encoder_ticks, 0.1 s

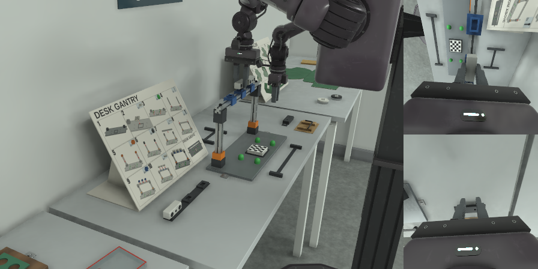R joints 95 78 -123 93 -62 -1 104, 399 -474 872, 0 0 -100, 0 -100 0, 24. L joints 112 -1 -109 94 -70 20 -85, 412 -73 1037, 0 1 -100, 100 0 0, 21. Torso joints 797. Base. Camera -75 1174 1399, 42 -82 -39, -89 -46 2
3125,2941,652,3107,1346,2040,3231,24,3322,2035,813,3117,1251,2278,1082,21,797,0,0,2048

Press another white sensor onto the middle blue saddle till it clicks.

3125,2941,652,3107,1346,2040,3231,24,3316,2034,809,3118,1255,2271,1084,0,797,0,0,2048
